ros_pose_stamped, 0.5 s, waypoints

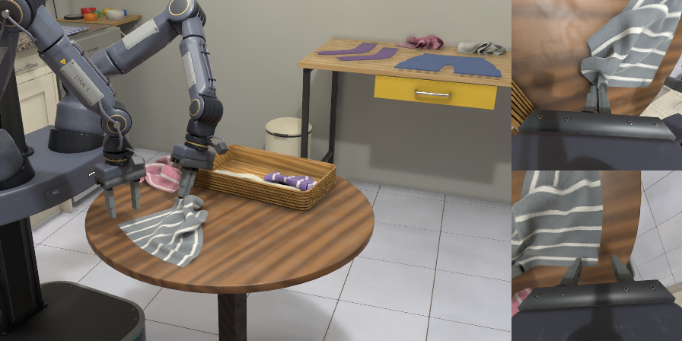R 387 -73 64, 1 0 -100, -33 -94 0, 56. L 432 116 36, -12 -36 -93, -32 -87 38, 2. Camera 1275 -1134 731, -42 82 -39, 89 45 0
right_pose: {position: {x: 0.3870, y: -0.0734, z: 0.0639}, orientation: {x: -0.986, y: 0.167, z: -0.003, w: 0.000}}
right_gripper: {position: 0.0557}
left_pose: {position: {x: 0.4324, y: 0.1157, z: 0.0362}, orientation: {x: 0.967, y: -0.169, z: -0.030, w: 0.191}}
left_gripper: {position: 0.0021}

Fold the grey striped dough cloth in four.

right_pose: {position: {x: 0.3722, y: -0.0371, z: 0.0421}, orientation: {x: -0.977, y: 0.214, z: -0.002, w: -0.001}}
left_pose: {position: {x: 0.4321, y: 0.1170, z: 0.0387}, orientation: {x: 0.951, y: -0.203, z: -0.049, w: 0.228}}
left_gripper: {position: 0.0000}
